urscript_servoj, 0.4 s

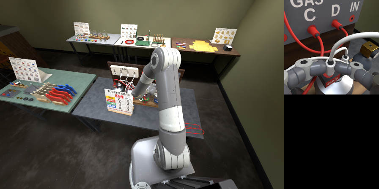R joints 7 42 19 121 -133 86 -139, 630 -135 1051, 49 -78 -39, -84 -53 1, 11, tips 0 -20 158, 30 102 174, 0 14 161, -30 94 176. Torso joints 864. Base. Camera 16 141 1729, 62 -12 -77, -19 -98 0
servoj([0.1160, 0.7372, 0.3373, 2.1165, -2.3249, 1.5043, -2.4232])
rq_move(237)
set_thumb([0.000, -0.020, 0.158])
set_index([0.030, 0.102, 0.174])
set_middle([0.000, 0.014, 0.161])
set_ring([-0.030, 0.094, 0.176])
set_torso([0.864])
set_base([0.000, 0.000, 0.0000])

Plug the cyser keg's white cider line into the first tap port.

servoj([0.1668, 0.7476, 0.3353, 2.0805, -2.3470, 1.4531, -2.4493])
rq_move(255)
set_thumb([0.000, -0.012, 0.154])
set_index([0.030, 0.107, 0.170])
set_middle([0.000, 0.001, 0.153])
set_ring([-0.030, 0.094, 0.177])
set_base([0.000, 0.000, 0.0001])
